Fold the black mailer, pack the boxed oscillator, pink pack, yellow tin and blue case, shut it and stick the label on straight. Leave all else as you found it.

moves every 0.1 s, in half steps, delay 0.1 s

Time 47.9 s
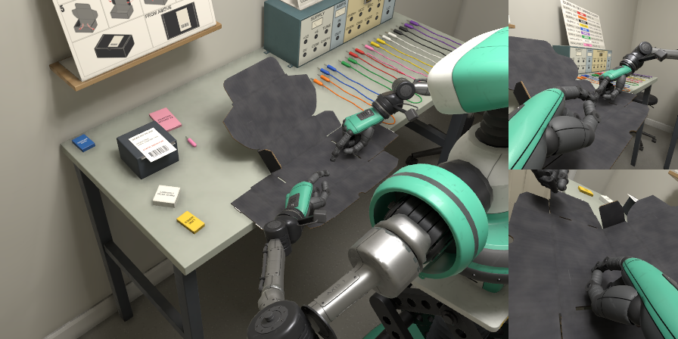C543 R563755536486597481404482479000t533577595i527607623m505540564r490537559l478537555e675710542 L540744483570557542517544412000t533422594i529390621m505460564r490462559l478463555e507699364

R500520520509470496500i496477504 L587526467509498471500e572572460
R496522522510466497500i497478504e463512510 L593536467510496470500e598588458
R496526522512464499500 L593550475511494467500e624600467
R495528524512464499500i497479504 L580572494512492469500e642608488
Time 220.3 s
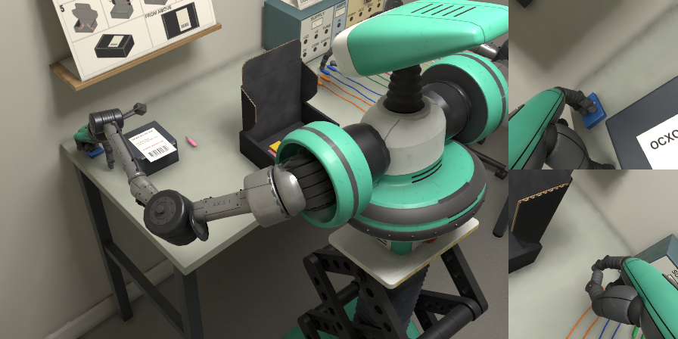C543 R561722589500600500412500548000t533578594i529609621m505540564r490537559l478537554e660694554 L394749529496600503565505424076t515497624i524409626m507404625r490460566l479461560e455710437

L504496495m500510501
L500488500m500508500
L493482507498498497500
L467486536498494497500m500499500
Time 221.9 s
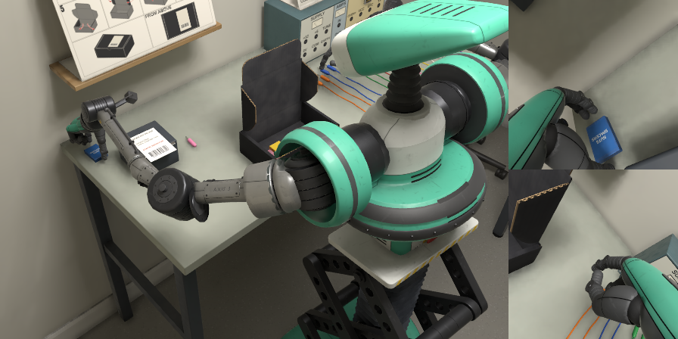C543 R560722589500600500412500548000t533578594i529609621m505540564r490537559l478537554e660694554 L388749537499600501569501428071t515496625i524410626m507410626r490460566l479461560e456708451

L501514502t500501500i500501500m499500500l501500500
hold
Lm500499500
hold
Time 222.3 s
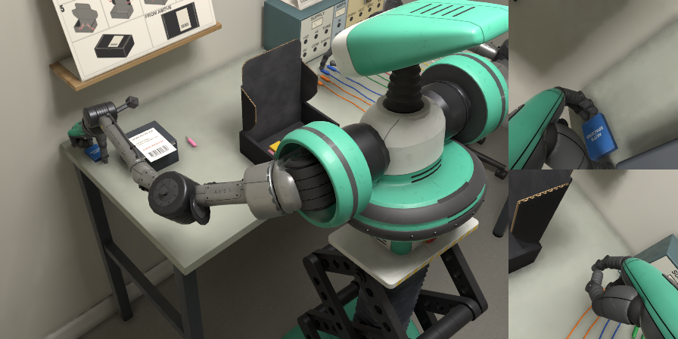C543 R560722589500600500412500548000t533578594i529609621m505540564r490537559l478537554e660694554 L388751537499600502569502428069t515495624i524411626m506411626r490460566l479461559e456709451

Lt500498500i500502500m500503500
Lt500496500i500504500m500505500
Li500504500
Lt500495500i500504500m500505500
Li500505500m500505500
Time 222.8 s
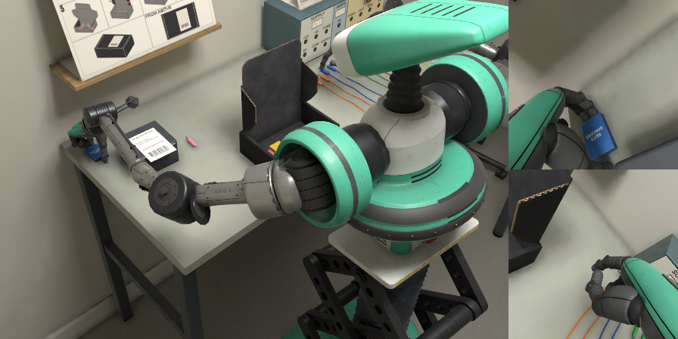C543 R560722589500600500412500548000t533578594i529609621m505540564r490537559l478537554e660694554 L388751536499600501569502428064t514494624i524415626m506415626r490460566l479461559e456709451

Lt501495500m500505500
Lt501495500i500505500m500505500
Lt501495500i500505500m500506500
Lt500495500i500505500m500506500
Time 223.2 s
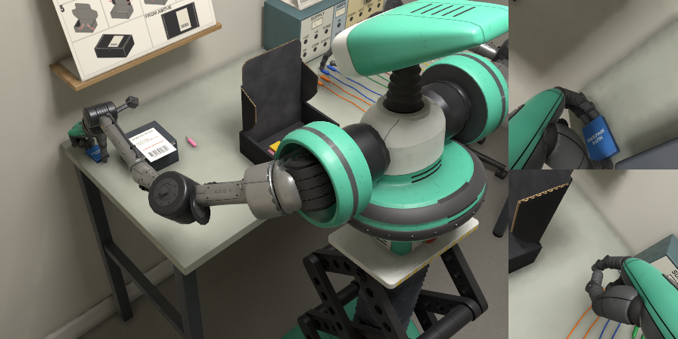C543 R560722589500600500412500548000t533578594i529609621m505540564r490537559l478537554e660694554 L388751536499600501569502428056t515491624i524420626m506421626r490460566l479461559e456709451

Lt500499500i500505500m500501500
Lt500496500i500501500m500502499
Lt501490500i500503500m500504499r500500498l500500499
Lt501485499i499505499m500506498r500500497l500500497
Lt501484499
Lt501484499i499507499m500507498r500500497l501500497
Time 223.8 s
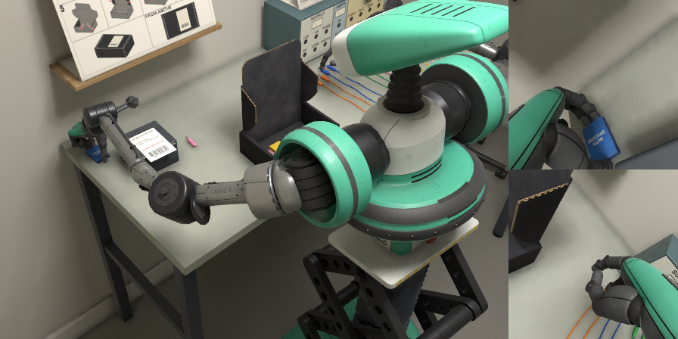C543 R560722589500600500412500548000t533578594i529609621m505540564r490537559l478537554e660694554 L388751537499600501569502428052t515491624i524423626m506424626r490460565l479461558e456709451

Lr500500497l501499498
Ll501499498
Lr500500497l500500498
hold
Lr500499497l500500498
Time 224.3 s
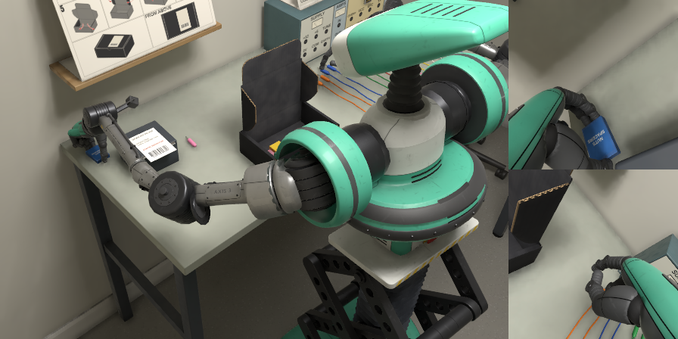C543 R560722589500600500412500548000t533578594i529609621m505540564r490537559l478537554e660694554 L388751536499600501569502428052t515490624i524423625m506424625r490460560l479460554e456709451

L500488497e495492489
L505464494
L513434483r499499498l500499499
L525414470
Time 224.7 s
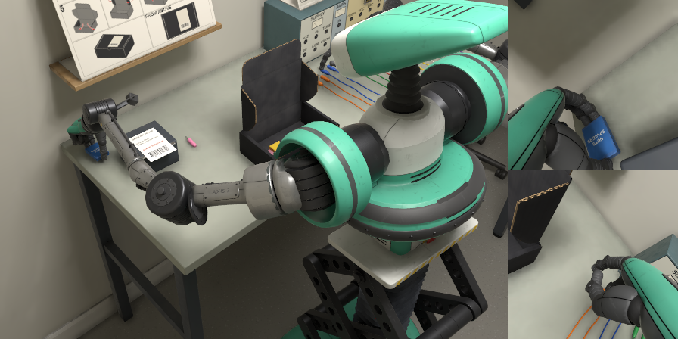C543 R560722589500600500412500548000t533578594i529609621m505540564r490537559l478537554e660695554 L389747536499600501569502428051t515490624i524423626m506424625r490459558l479460552e455707449

L538408460
L551412461r500498499l500499499
L568428471
L589452483
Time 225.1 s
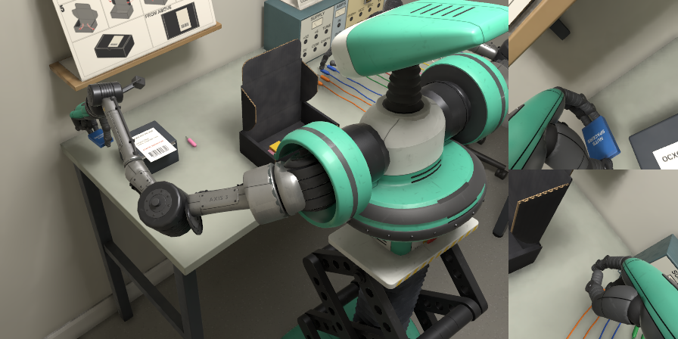C543 R560721589500600500412500548000t533578594i529609621m505540564r490537559l478537554e660694554 L397729529498600502569503428051t515490625i524423626m506424625r490458556l478459551e453704439

L606474492
L613486499
L613492502498502497500e502498479
L613494502498504497500
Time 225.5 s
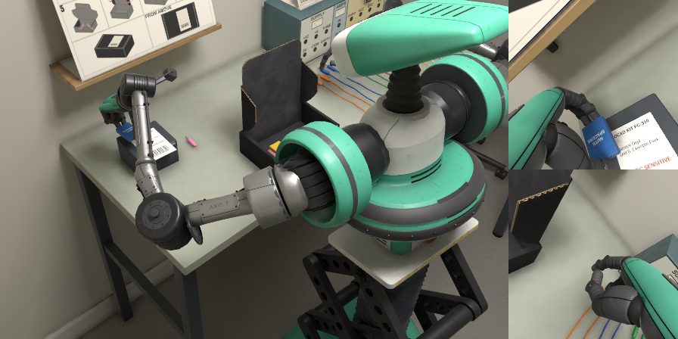C543 R560722589500600500412500548000t533578594i529609621m505540564r490537559l478537554e660695554 L418723527497600502569503428051t515490625i524423626m506424625r490457556l478458551e453704430

L613496499498506497500
L614500497498508497500
L612500495499510498500
L612504495498510497500
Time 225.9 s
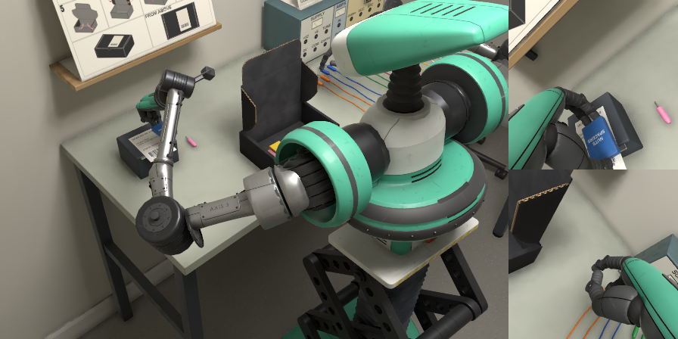C543 R560722589500600500412500548000t533578594i529609621m505540564r490537559l478537554e660694554 L440723527498600501566502425051t515490625i524423626m506424625r490457556l478458551e453704428

L611504493498512497500
L611504493498514497500
L590504494498512497500
L548502498
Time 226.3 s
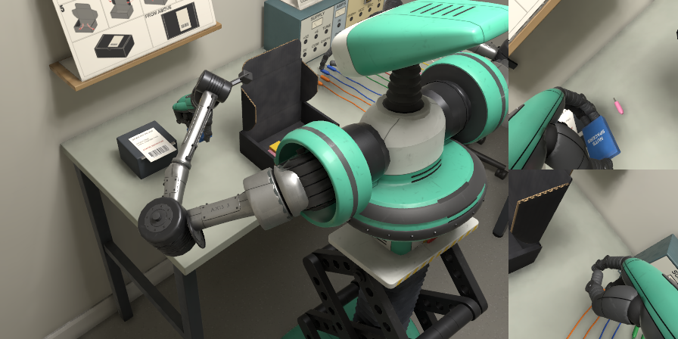C543 R560722589500600500412500548000t533578594i529609621m505540564r490537559l478537554e660694554 L462724526499600500560501420051t515490625i524423626m506424625r490457556l478458551e454706429

hold
hold
hold
hold
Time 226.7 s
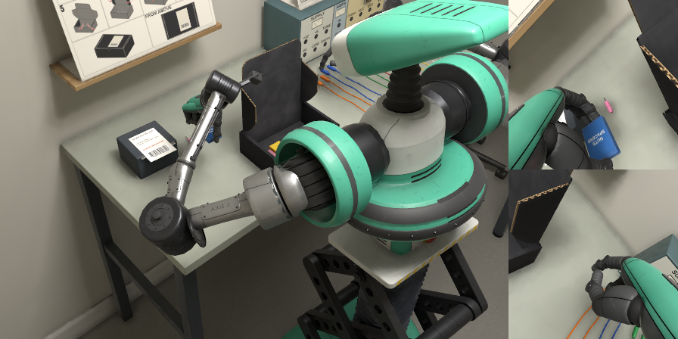C543 R560722589500600500412500548000t533578594i529609621m505540564r490537559l478537554e660694554 L466724526500600500559500419051t515490625i524423626m506424625r490457556l478458551e454707431

B492500501
B478499503
B463498506
B451497508
